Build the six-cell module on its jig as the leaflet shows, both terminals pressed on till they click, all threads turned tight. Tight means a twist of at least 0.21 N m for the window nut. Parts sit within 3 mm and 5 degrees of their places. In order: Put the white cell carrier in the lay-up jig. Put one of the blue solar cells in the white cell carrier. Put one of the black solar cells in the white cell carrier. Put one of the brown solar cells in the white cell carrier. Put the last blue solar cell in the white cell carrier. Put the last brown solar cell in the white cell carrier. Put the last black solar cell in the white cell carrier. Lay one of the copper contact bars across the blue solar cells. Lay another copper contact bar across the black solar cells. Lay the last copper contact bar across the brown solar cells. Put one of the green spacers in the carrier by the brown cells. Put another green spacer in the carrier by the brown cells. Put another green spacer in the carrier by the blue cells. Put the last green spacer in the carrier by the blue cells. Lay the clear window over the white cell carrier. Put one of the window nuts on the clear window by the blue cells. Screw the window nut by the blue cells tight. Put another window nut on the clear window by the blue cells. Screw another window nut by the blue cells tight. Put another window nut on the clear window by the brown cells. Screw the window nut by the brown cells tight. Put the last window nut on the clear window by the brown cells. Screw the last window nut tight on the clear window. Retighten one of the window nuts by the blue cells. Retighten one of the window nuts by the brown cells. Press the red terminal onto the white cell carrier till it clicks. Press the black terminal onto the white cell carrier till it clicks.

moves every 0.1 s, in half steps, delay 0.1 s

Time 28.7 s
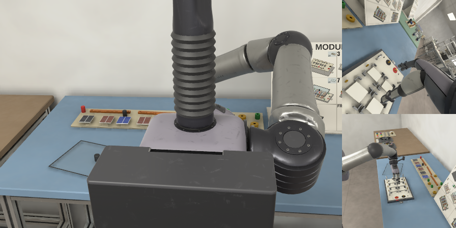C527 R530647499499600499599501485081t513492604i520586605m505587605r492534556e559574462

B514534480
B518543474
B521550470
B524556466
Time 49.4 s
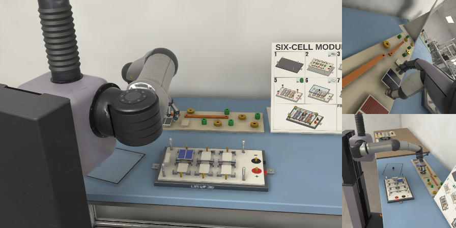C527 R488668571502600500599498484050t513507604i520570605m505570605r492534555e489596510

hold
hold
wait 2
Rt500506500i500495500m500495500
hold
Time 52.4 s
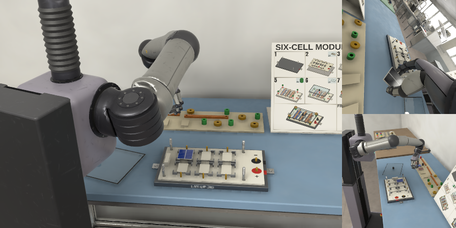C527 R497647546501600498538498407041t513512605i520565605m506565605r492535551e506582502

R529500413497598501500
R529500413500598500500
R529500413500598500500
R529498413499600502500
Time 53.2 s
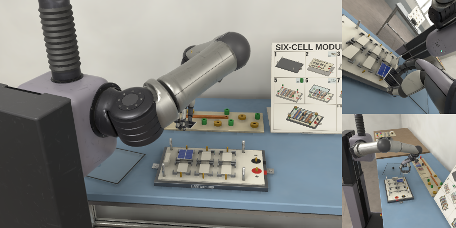C527 R506648521499600499443498418041t513512605i520565605m506565605r492535551e535578476

R528498414499598502500
R528498414499598502500
R528498414499598502500
R528498414499598502500
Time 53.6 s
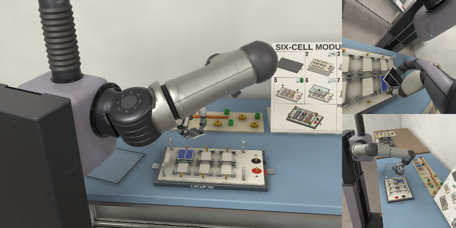C527 R512647506498600499407498464041t513512605i520565605m506565605r492535551e544578453

R525506418500594500500
R521536427500584500500
R515568440499570502500
R510586461499546502500
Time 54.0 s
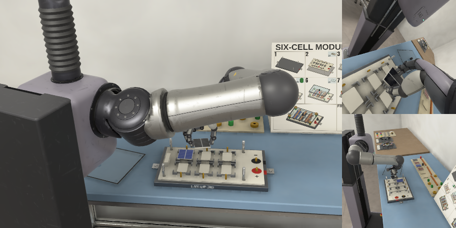C527 R515652495498600500400498505041t513512605i520565605m506565605r492535551e546587428

R504584481
R500560493
hold
hold
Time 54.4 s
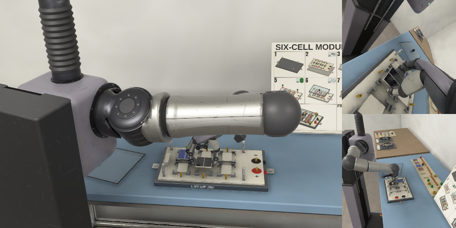C527 R516662493497600500401497515041t513512605i520565605m506565605r492535551e546591425

hold
hold
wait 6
R498498503
hold
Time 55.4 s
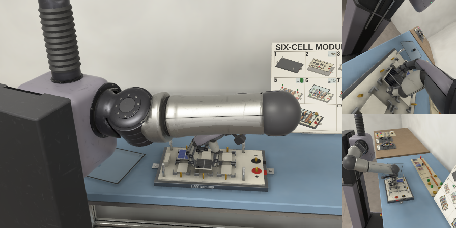C527 R516663493497600500401497515041t513512605i520565605m506565605r492535551e546591425

hold
hold
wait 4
R498502499504502498500
R498506499509502494500
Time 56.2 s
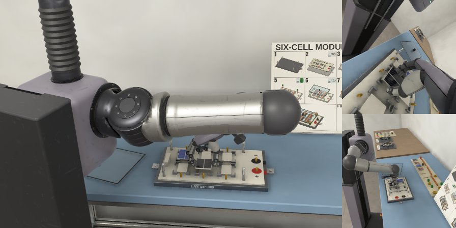C527 R516663493497600500401497515041t513512605i520565605m506565605r492535551e546591425

R497510498509502494500
R498512499509502494500
R498512499
hold
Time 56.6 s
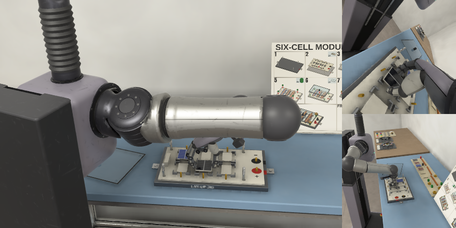C527 R516665493501600505401500516041t513512605i520565605m506565605r492535551e545593422

R497506501
R497504501
hold
R499502502
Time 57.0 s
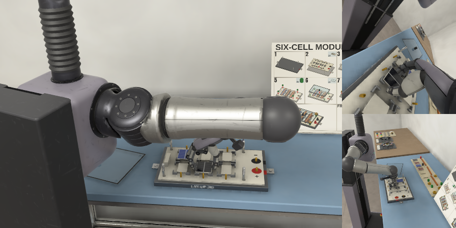C527 R516666493501600506401500516041t513512605i520565605m506565605r492535551e545593422

hold
hold
hold
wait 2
Rt500503500i500499500m500498500
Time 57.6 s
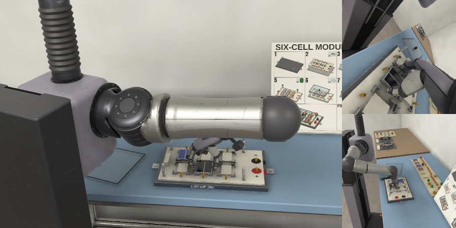C527 R516666493501600506401500516041t513512605i520565605m506565605r492535551e545593423

Rt501500500i500499500m500499500
Rt500499500i500502500m500502500
Rt500497500i500503500m500503500
Rt500497500i500504500m500504500
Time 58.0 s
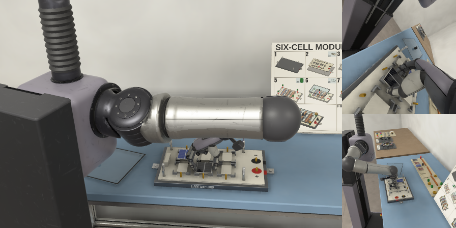C527 R516666493501600506401500516044t513510605i520567605m506567606r492535551e545593423

Rm500504500
Rm500502500r500499502
Ri500501500r500499503
Rr500499503
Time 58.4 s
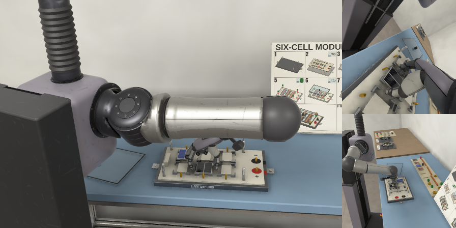C527 R516666493501600506401500516050t513508605i520570605m506570606r492534553e545593423

R498500499r500500502
Rr500500502
hold
hold
hold
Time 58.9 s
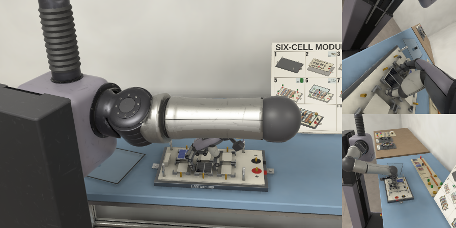C527 R516666493501600506401500516050t513508605i520570605m506570606r492534556e545593422

R499472502
R497442505
R483406527
R466390557497500501500
R442408598
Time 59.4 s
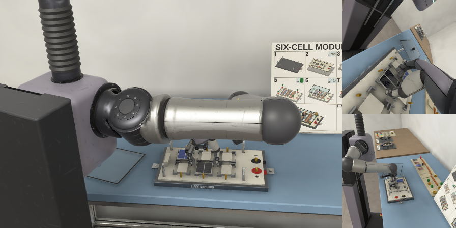C527 R514655496501600506401500516050t513508605i520570605m506570606r492534556e545590423

R422440633
R408474658496500502500
R400492669
R396498671498500503500e455482695
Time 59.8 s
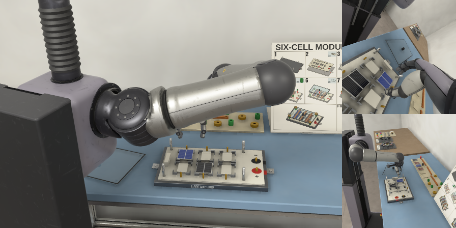C527 R504647514501600503401500516050t513508605i520570605m506570606r492534556e544576449

R393500672e445514681
R394500670499502504500e436538670
R394500670e424554659
R396500671499502504500e408564650
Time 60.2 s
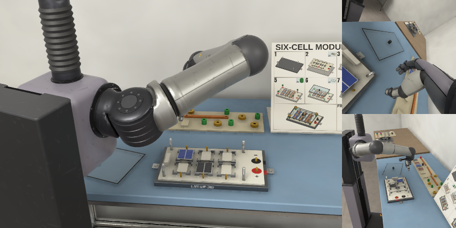C527 R489647541500600501401500516050t513508605i520570605m506570606r492534556e535579477

R398506668e388570644
R406528654e377580629
R418556633501502503500e373594606
R443578589
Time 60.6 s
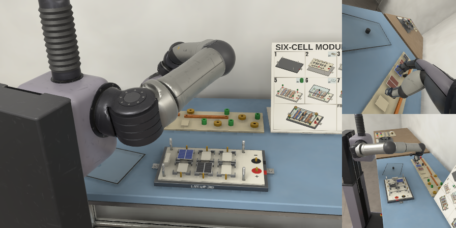C527 R474649566498600500401498516050t513508605i520570605m506570606r492534556e517591498

R469586549
R490566518
hold
hold
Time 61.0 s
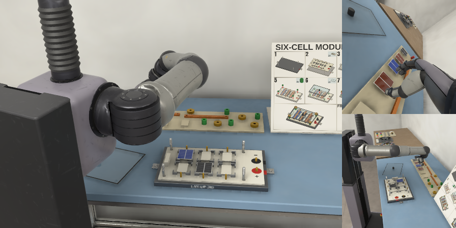C527 R468661575497600500402497517050t513508605i520570605m506570606r492534556e508601504

hold
hold
R498500499
hold
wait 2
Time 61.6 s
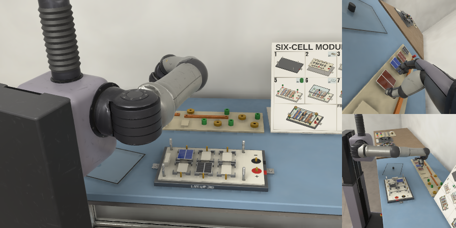C527 R469662575497600501402497517050t513508605i520570605m506570606r492534556e508601504

hold
R499498497
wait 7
R498508496500498500500
R496518495
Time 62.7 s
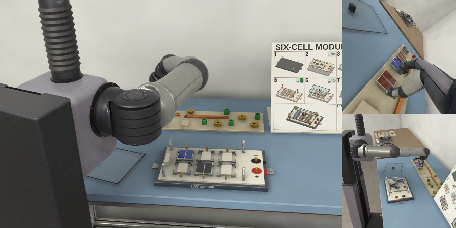C527 R469662575497600501402497517050t513508605i520570605m506570606r492534556e509601503

R496530495498496499500
R496534495
R497530498
R497524498
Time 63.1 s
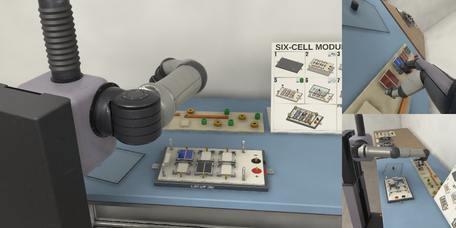C527 R469666574498600500401498516050t513508605i520570605m506570606r492534556e507604504

hold
hold
hold
hold
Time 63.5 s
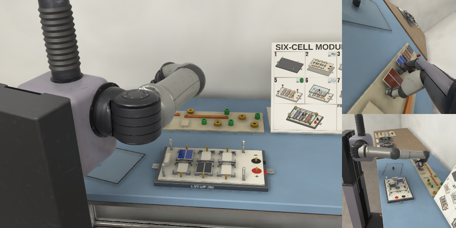C527 R468669574498600500401498515050t513508605i520570605m506570606r492534556e507605504

Rt500503500i500495501m500495500
Rt500504500
Rt500504500i500495500m500494500
Rt500504500i500494500m500494500
Rt500499500i500494500m500497500
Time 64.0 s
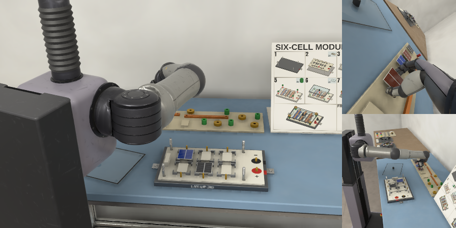C527 R468669574498600500401498515042t513510605i520565606m506565606r492534556e507605504

Rt500504499i500498499m500498499r500500499
Rt500507499i500499499r500500498
Rt500508499i500499499m500498499r500500497
Ri500497500
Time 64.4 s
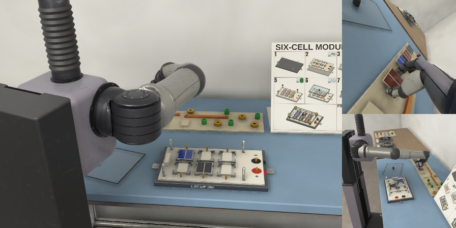C527 R468669574498600500401498515041t513511604i520564605m506564605r492534554e507605504

Rr500500498
hold
hold
R498476499t501506500r500501499
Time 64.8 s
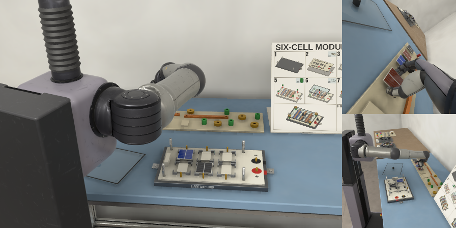C527 R468669574498600500401498515041t512511604i520564606m506564605r492534552e507605504

R499448497
R507410490
R518386474
R543392442
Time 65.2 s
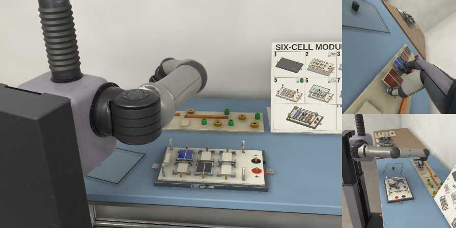C527 R469658573498600500401498516041t513511605i520564606m506564605r492535551e511598502

R567416407
R586450379
R596476365
R601490358
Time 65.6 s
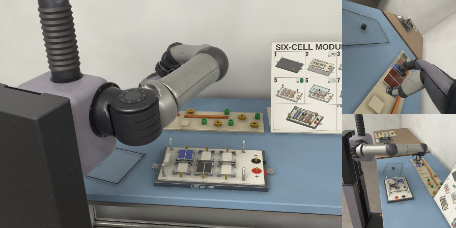C527 R479648560498600501401498516041t513511605i520564606m506564605r492535551e528589488

R601498358
R601500358
R602500359
R603500358
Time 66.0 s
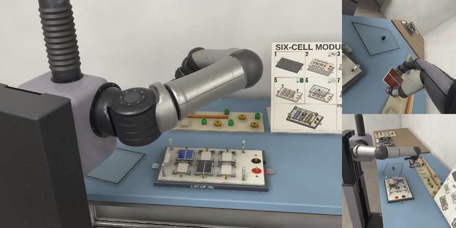C527 R495647539498600501401498516041t513511605i520564606m506564605r492535551e542587466

R602500359
R601502358e527528341
R601502358
R602502359
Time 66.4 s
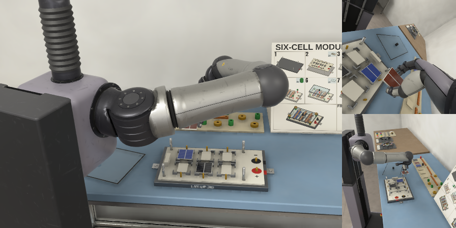C527 R511647517497600501401497516041t513511605i520564606m506564605r492535551e547590442

R600508363
R587538378
R570570402
R544588436
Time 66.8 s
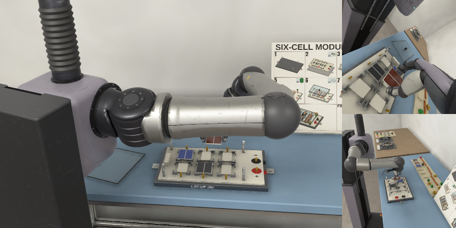C527 R526650496497600501401497516041t513511605i520564606m506564605r492535551e545596422

R523586467
R508560488
R502532497
hold
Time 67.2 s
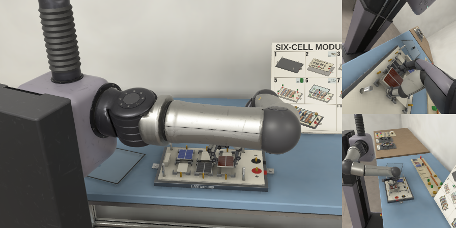C527 R530662490497600500401497515041t513511605i520564606m506564605r492535551e545598421

hold
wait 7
R498500503
hold
hold
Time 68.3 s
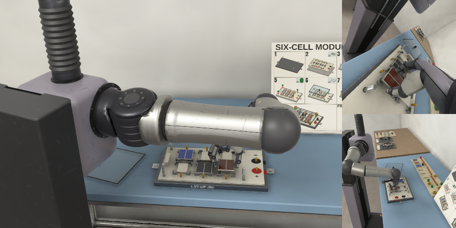C527 R531663490498600500401498515041t513511605i520564606m506564605r492535551e545598421

hold
R497498501
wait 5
R500506500
R500514500
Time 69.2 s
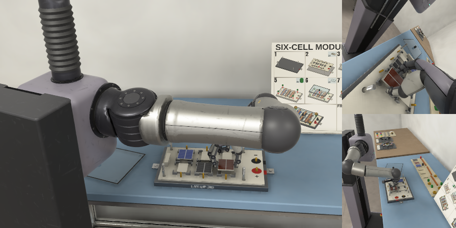C527 R531663491498600500401498515041t513511605i520564606m506564605r492535551e545598421

R500516500
hold
R498506499
R497504501
